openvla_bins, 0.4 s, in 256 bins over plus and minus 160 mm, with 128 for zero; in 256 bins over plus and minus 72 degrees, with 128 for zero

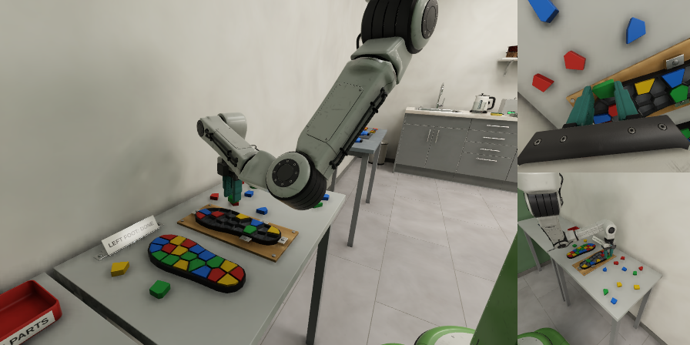R -85 72 832, -3 94 34, 68 27 -68, 35. Base. Camera 414, 3 -94 -33

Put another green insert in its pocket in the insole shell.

112 141 114 128 111 122 69 128 128 128
